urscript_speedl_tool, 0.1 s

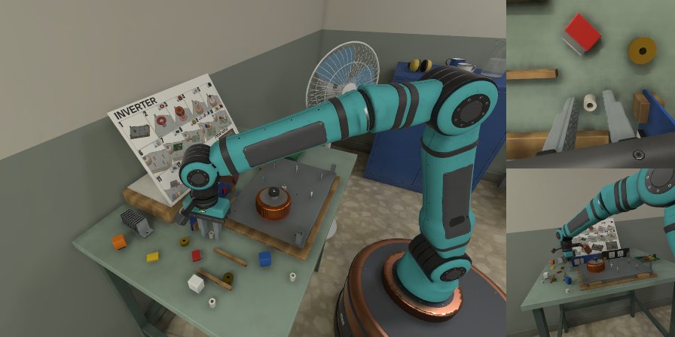R -123 550 467, 0 100 0, -95 0 30, 30. Base. Camera 1385, -1 58 82, 100 1 0

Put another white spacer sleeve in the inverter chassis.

speedl(in_tool([0.000, -0.002, -0.005, 0.00, 0.00, 0.00]), a=5)
rq_move(234)
set_base([0.000, 0.000, 0.00])
